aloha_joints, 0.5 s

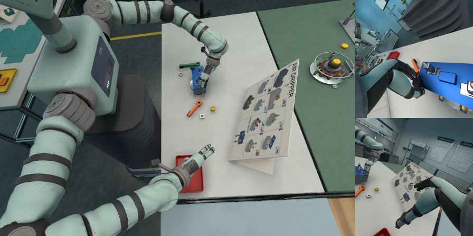R joints 108 105 -141 123 -137 -17 -108, 388 -307 1086, 14 50 -85, 88 32 34, 81, tips 13 -10 103, 18 89 104, 3 90 105. L joints 67 38 -75 69 142 -86 -66, 460 99 950, 0 1 -100, 57 82 1, 33, tips 13 -16 104, 17 -62 105, 4 -62 105. Torso joints 360. Base. Camera 381 -484 1714, -8 46 -88, 99 -4 -12
[1.175, 0.658, -1.302, 1.206, 2.474, -1.508, -1.148, 0.40, 0.013, -0.016, 0.104, 0.017, -0.062, 0.105, 0.004, -0.062, 0.105, 1.892, 1.839, -2.467, 2.141, -2.387, -0.295, -1.881, 1.00, 0.013, -0.010, 0.103, 0.018, 0.089, 0.104, 0.003, 0.090, 0.105, 0.360, 0.000, 0.000, 0.000]

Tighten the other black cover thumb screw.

[1.221, 0.924, -1.531, 1.701, 1.695, -0.622, -0.076, 0.41, 0.013, -0.016, 0.104, 0.017, -0.062, 0.106, 0.004, -0.062, 0.105, 1.893, 1.837, -2.469, 2.138, -2.388, -0.298, -1.877, 1.00, 0.013, -0.010, 0.103, 0.018, 0.089, 0.104, 0.003, 0.090, 0.105, 0.359, 0.000, 0.000, 0.000]
